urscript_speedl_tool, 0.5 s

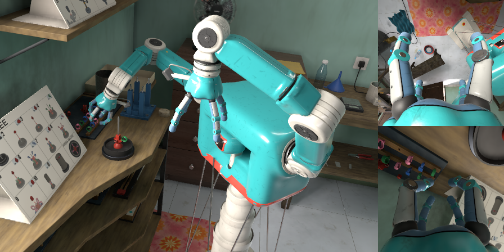R -301 746 1311, -45 89 9, -41 -11 -90, 42, tips 0 -28 123, 28 0 123, 0 28 123, -28 0 123. L 70 419 759, 0 100 0, -52 0 86, 126, tips 0 73 123, 73 0 123, 0 -73 123, -73 0 123. Base. Camera 1679, 5 49 87, 99 -10 0

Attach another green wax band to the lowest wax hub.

speedl(in_tool([-0.035, -0.035, 0.106, -0.07, -0.06, 0.92]), a=5) # right
rq_move(170) # right
set_thumb([0.000, 0.000, 0.000]) # right
set_index([0.000, 0.000, 0.000]) # right
set_middle([0.000, 0.000, 0.000]) # right
set_ring([0.000, 0.000, 0.000]) # right
speedl(in_tool([0.000, 0.000, 0.000, 0.00, 0.00, 0.00]), a=5) # left
rq_move(0) # left
set_thumb([0.000, 0.000, 0.000]) # left
set_index([0.000, 0.000, 0.000]) # left
set_middle([0.000, 0.000, 0.000]) # left
set_ring([0.000, 0.000, 0.000]) # left
set_base([0.000, 0.000, 0.000])
